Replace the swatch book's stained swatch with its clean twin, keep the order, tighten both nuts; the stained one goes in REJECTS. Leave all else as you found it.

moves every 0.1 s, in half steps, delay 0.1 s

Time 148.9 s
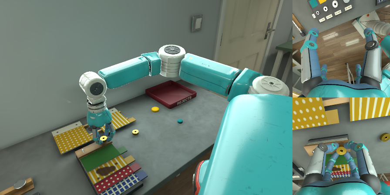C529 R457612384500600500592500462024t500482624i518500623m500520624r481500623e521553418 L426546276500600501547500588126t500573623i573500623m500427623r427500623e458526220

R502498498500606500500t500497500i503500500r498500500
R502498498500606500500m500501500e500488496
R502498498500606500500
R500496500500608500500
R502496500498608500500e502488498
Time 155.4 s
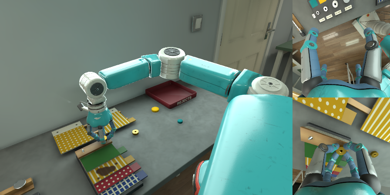C529 R458612384500600500598500521019t500484623i516500622m500516623r483500623e521555418 L426546276500600501547500588126t500573623i573500623m500427623r427500623e458526220

R502496498500558500500t500499500i501500500m500501500r499500500e498490496
R502496498500590500500t500498500i502500500m500502500r498500500
R502496500500602500500t500497500i503500500m500503500r497500500
R502498500500606500500t500496500i503500500m500504500r496500500e500492498
R502498500500608500500i503500500
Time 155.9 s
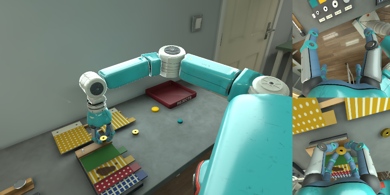C529 R458612384500600500583500444026t500480624i520500623m500520623r480500623e521553418 L426546276500600501547500588126t500573623i573500623m500427623r427500623e458526220

R502496500500608500500t500497500i502500500m500502500e500486496
R502496500500606500500t500499500i501500500
R500496500500606500500
R502498498498606500500e502488498
R502498498498606500500
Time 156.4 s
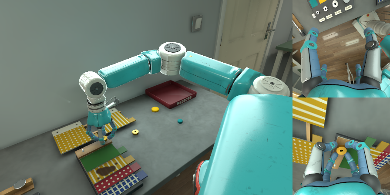C529 R457612384500600500507500400031t500478624i521500623m500522623r478500623e521551417 L426546276500600501547500588126t500573623i573500623m500427623r427500623e458526220

R502496500500606500500i501500500
R502498500500606500500
R502498500500606500500e498488494
R502496500500608500500
R502496498500608500500e500482492
